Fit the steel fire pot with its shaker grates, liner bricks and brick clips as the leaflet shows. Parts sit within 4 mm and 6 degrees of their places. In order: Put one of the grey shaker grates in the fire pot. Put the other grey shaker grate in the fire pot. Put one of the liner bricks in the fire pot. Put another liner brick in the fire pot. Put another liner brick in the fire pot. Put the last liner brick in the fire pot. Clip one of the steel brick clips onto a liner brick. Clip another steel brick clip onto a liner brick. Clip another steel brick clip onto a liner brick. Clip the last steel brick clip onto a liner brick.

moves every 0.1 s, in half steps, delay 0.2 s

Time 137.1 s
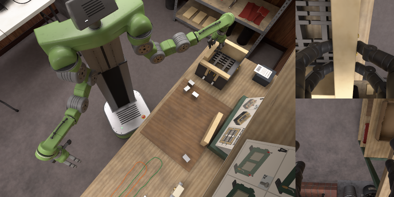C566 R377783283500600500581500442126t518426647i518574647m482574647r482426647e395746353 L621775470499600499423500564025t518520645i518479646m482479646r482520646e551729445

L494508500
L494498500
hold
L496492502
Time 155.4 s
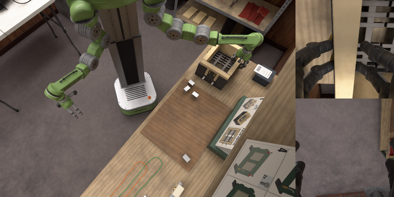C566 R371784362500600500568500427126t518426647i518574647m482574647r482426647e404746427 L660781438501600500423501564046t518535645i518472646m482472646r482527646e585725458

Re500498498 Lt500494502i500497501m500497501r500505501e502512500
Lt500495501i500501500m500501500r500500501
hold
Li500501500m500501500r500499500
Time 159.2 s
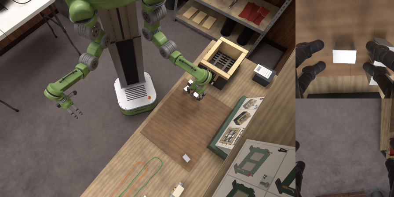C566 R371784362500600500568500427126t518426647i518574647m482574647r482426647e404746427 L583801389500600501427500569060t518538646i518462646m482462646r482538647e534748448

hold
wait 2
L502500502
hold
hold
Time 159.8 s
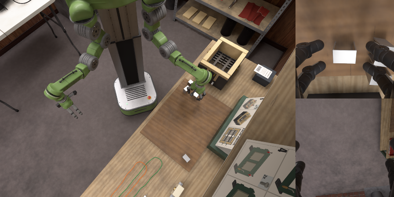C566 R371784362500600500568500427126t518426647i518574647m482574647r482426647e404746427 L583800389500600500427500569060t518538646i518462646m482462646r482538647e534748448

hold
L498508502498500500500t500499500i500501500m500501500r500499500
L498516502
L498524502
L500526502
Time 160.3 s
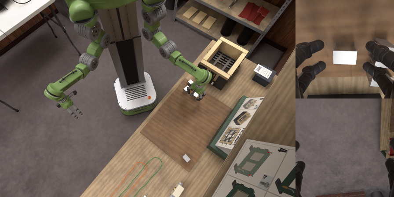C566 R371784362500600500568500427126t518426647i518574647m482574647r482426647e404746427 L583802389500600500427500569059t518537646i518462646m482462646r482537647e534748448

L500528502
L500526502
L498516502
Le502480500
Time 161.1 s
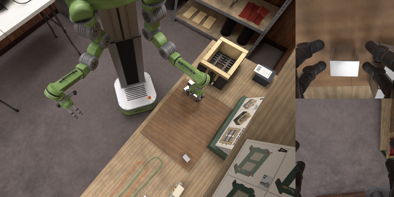C566 R371784362500600500568500427126t518426647i518574647m482574647r482426647e404746427 L583809389500600500428500569058t518537646i518463646m482463646r482537647e534751449

Lm500509501r500490501
Lm500510500r500490500
Lm500510500r500489499
Lm500511499r500488498
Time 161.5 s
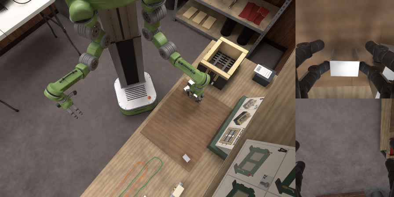C566 R371784362500600500568500427126t518426647i518574647m482574647r482426647e404746427 L583809389500600500427500569058t518537646i518463646m482471648r482529648e534751449

hold
Lm500511498r500489498
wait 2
L502480504
L506456506
L524434516
L540422527500500502500
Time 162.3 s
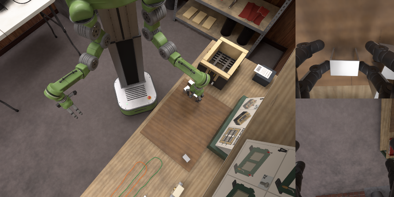C566 R371784362500600500568500427126t518426647i518574647m482574647r482426647e404746427 L583808389500600500427500569058t518537646i518463646m482472649r482528649e534750449

L552414535
L561414537
L565418539500498500500
L565418541
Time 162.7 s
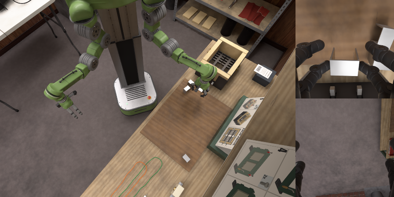C566 R371784362500600500568500427126t518426647i518574647m482574647r482426647e404746427 L590792394500600499427500569058t518537646i518463646m482472649r482528649e538743449

L565418541
L565420541502498498500
L563426541
L563436541502498500500
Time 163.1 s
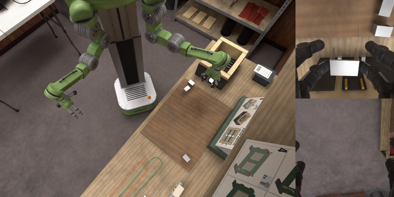C566 R371784362500600500568500427126t518426647i518574647m482574647r482426647e404746427 L605775402499600499427500568058t518537646i518463646m482472649r482528649e546732449

L573458545500498500500
L583482553500496498500
L589492557
L591494559500498498500
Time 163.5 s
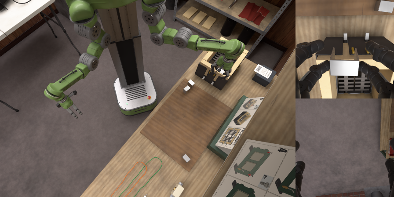C566 R371784362500600500568500427126t518426647i518574647m482574647r482426647e404746427 L619762411499600500426500567058t518537646i518463646m482472649r482528649e556721449

L593496559500498498500
L593498559
L587502555500498496500
L577508549e556492515
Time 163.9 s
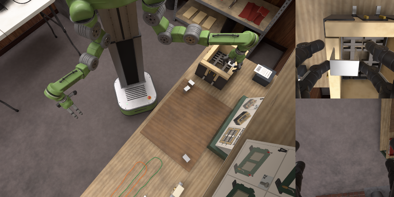C566 R371784362500600500568500427126t518426647i518574647m482574647r482426647e404746427 L639761423499600500424499566058t518537646i518463646m482472649r482528649e571717452

Re500500498 L552518535500498496500e538506511
L528524520
L510516506
L500504502
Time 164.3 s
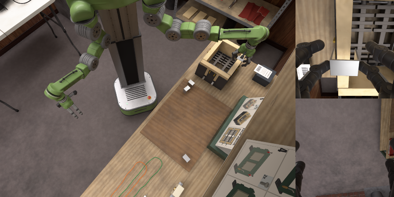C566 R371784362500600500568500427126t518426647i518574647m482574647r482426647e404746427 L656763433499600500424499565058t518537646i518463646m482472649r482528649e583713455

hold
hold
hold
hold
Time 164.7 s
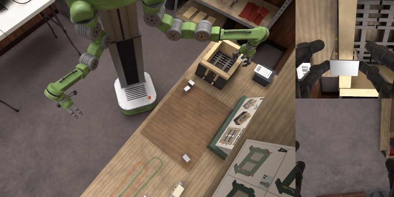C566 R371784362500600500568500427126t518426647i518574647m482574647r482426647e404746427 L657765434500600500423500564058t518537646i518463646m482472649r482528649e584715455

hold
L496498502
hold
hold
hold
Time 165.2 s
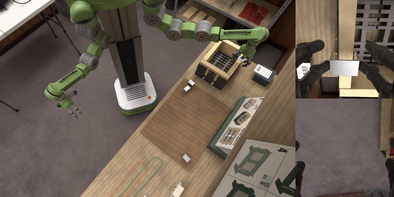C566 R371784362500600500568500427126t518426647i518574647m482574647r482426647e404746427 L657766434500600500423500564058t518537646i518463646m482472649r482528649e584715455

L494504502
L492512502
L494518502
L496520502
L498524502
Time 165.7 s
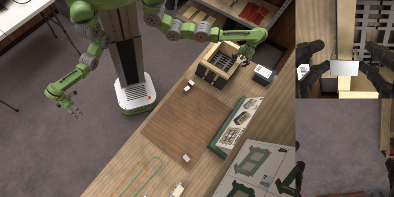C566 R371784362500600500568500427126t518426647i518574647m482574647r482426647e404746427 L657768434500600500423500564058t518537646i518463646m482472649r482528649e583717456

L498526502498500498500
L496528502
L496528502
L498526502
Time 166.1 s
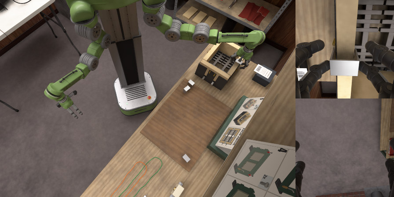C566 R371784362500600500568500427126t518426647i518574647m482574647r482426647e404746427 L657774434500600499423501564058t518537646i518463646m482472649r482528649e583720456

L498524502
L496512502
L496502502
hold
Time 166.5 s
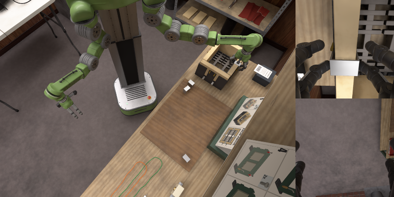C566 R371784362500600500568500427126t518426647i518574647m482574647r482426647e404746427 L657779434501600499424501564058t518537646i518463646m482472649r482528649e583724456

hold
Lt500501500m500488500r500512500
Lm500487500r500513500
Lm500487500r500514500
L498498500m500494499r500506499
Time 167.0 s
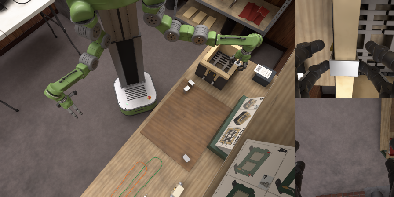C566 R371784362500600500568500427126t518426647i518574647m482574647r482426647e404746427 L657780434501600499424501564059t518537646i518463646m482467649r482532649e582724456

Lm500501498r500499498
hold
Lm500503499
Lr500499500
hold
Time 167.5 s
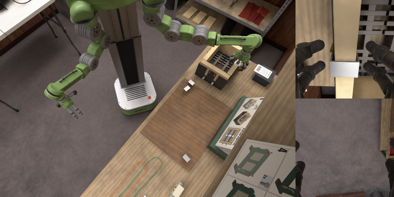C566 R371784362500600500568500427126t518426647i518574647m482574647r482426647e404746427 L657780434501600499424501564059t518538646i518463646m482462647r482538647e582725456

hold
L498478502
L494458502
L482448498500500498500
L462452495502500496500
L438462489502502490500
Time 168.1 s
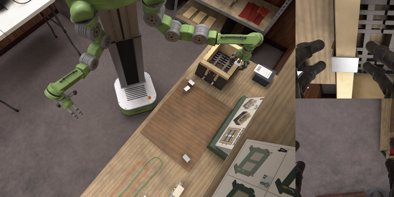C566 R371784362500600500568500427126t518426647i518574647m482574647r482426647e404746427 L657776434501600499423501564059t518538646i518463646m482462647r482538647e582722456

L416478485502502484500
L402488483504502486500
L398492481506504490500
L396496479510506492500
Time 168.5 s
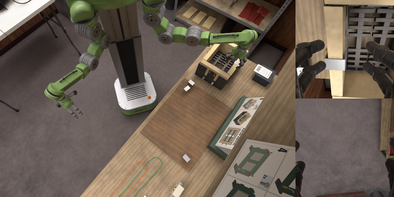C566 R371784362500600500568500427126t518426647i518574647m482574647r482426647e404746427 L645768432509600500424507565059t518538646i518463646m482462647r482538647e569728456

L396500479514506492500
L396502479514504492500
L398502479514504492500
L400508481512504492500
